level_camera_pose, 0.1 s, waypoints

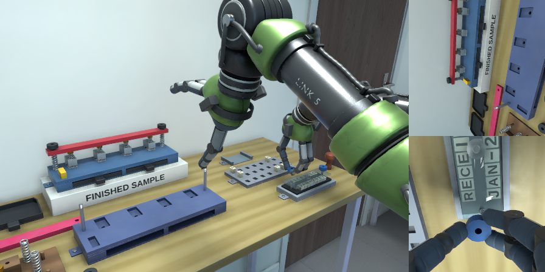R 254 387 829, -2 100 0, 57 1 -82, 13, tips 0 -16 145, 12 14 146, -12 14 146. L -18 182 573, -48 55 68, 31 83 -46, 126, tips 0 75 145, 12 -74 147, -12 -74 147. Base. Camera 471, 1 34 94, 100 -2 0
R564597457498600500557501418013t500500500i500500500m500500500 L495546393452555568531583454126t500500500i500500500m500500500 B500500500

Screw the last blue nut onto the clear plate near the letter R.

R564596457498600499557501418000t500513495i500489496m500488495 L496545393452555568531583455126
